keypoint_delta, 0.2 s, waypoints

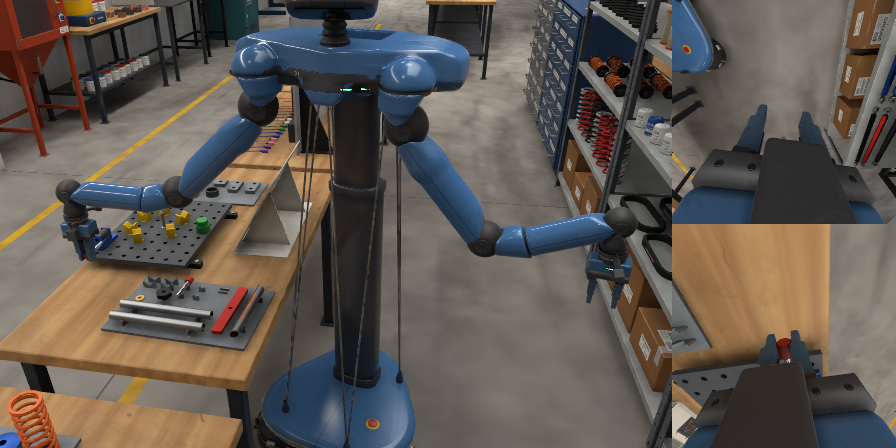R -799 939 1526, 1 100 0, -98 1 19, 21. L 667 880 1186, 1 100 0, 91 -1 -42, 47. Base. Camera 1028, -1 48 88, 100 2 0

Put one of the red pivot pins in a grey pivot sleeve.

R471503522490501503508500500 L500500500 B500500500
